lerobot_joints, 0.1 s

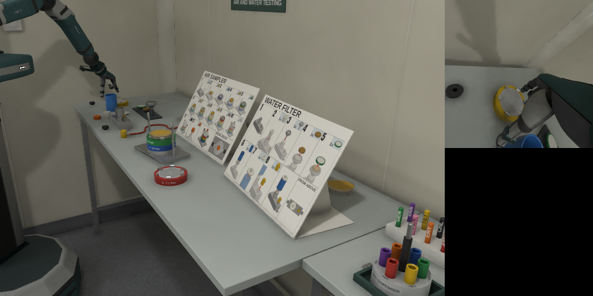R joints -79 65 82 -5 0, 177 660 927, 1 3 -100, 20 98 3, 71, tips 15 -12 123, 15 105 124, 6 44 74. Torso joints 812. Base. Camera 1403 -1165 1412, -28 89 -36, 95 31 0
{"j1.pos": -78.6, "j2.pos": 64.7, "j3.pos": 81.8, "j4.pos": -5.4, "j5.pos": -0.1, "grip.pos": 74, "thumb_x.pos": 14.9, "thumb_y.pos": -11.8, "thumb_z.pos": 123.0, "index_x.pos": 14.9, "index_y.pos": 105.2, "index_z.pos": 123.5, "middle_x.pos": 6.2, "middle_y.pos": 43.8, "middle_z.pos": 74.0, "t1.pos": 812.4, "forward.pos": 0.0, "left.pos": 0.0, "turn_left.pos": 0.0}

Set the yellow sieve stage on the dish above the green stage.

{"j1.pos": -78.7, "j2.pos": 65.3, "j3.pos": 80.9, "j4.pos": -5.5, "j5.pos": 0.0, "grip.pos": 74, "thumb_x.pos": 14.9, "thumb_y.pos": -11.9, "thumb_z.pos": 123.0, "index_x.pos": 14.9, "index_y.pos": 105.3, "index_z.pos": 123.5, "middle_x.pos": 6.2, "middle_y.pos": 43.8, "middle_z.pos": 73.4, "t1.pos": 812.5, "forward.pos": -0.1, "left.pos": 0.0, "turn_left.pos": 0.0}
